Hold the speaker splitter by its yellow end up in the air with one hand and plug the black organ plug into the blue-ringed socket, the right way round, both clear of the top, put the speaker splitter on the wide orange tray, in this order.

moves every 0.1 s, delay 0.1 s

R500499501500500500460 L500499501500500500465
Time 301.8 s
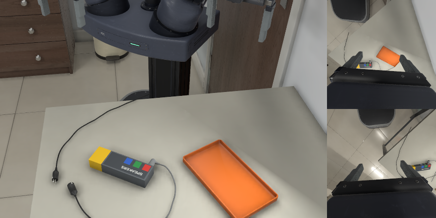C541 R435616467500600500585500448110e421540542 L539604430500600500586500448110e545536508

R500499501500508500460 L495501500500502500500
R500500501500521500460 L489505497500506500500
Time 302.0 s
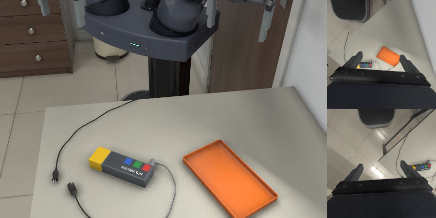C541 R435616467500600500585500447110e421540542 L539604430500600500585500448110e545536508

R500500502500536500500 L479510494500510500500
R499500502500547500460 L471515490500514500500
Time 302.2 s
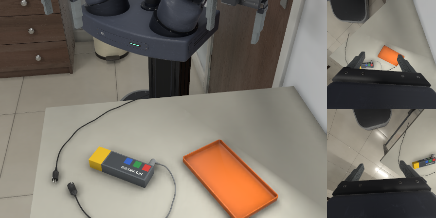C541 R435616467500600500573500432098e421540542 L536606429500600500583500444088e545536507

R499499502500553500460 L463520487500517500500
R499499501500555500460 L458522485499518500500
